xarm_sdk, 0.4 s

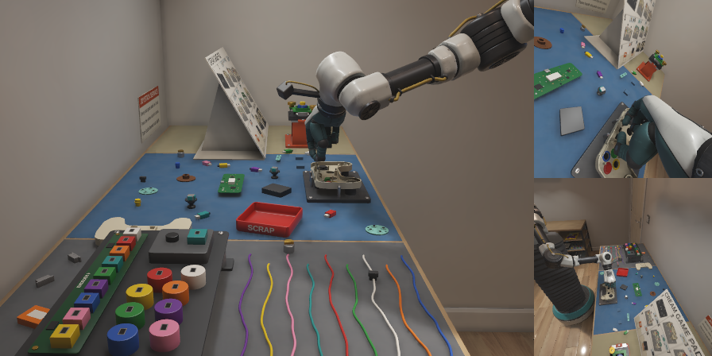R 262 -671 64, 0 0 -100, -40 -92 0, 4, tips 17 33 106, 18 61 108, 7 43 74, -10 40 66, -21 39 59. Base. Camera 910 174 372, -50 -81 -31, -85 53 0
arm.set_servo_cartesian([261.7, -670.9, 63.9, -179.8, 0.2, -23.3])
arm.set_gripper_position(33)
arm.move_thumb(17.2, 33.1, 106.4)
arm.move_index(18.0, 60.7, 107.6)
arm.move_middle(6.6, 43.0, 73.6)
arm.move_ring(-9.5, 40.5, 66.1)
arm.move_little(-21.0, 39.1, 59.5)
base.move(0.0, 0.0, 0.0)

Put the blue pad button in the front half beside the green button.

arm.set_servo_cartesian([261.7, -671.1, 63.7, -179.8, 0.2, -23.3])
arm.set_gripper_position(39)
arm.move_thumb(17.1, 32.2, 107.3)
arm.move_index(17.9, 60.5, 107.4)
arm.move_middle(6.6, 43.2, 73.8)
arm.move_ring(-9.5, 40.5, 66.2)
arm.move_little(-21.6, 39.0, 59.4)
base.move(-25.6, -48.6, 3.1)
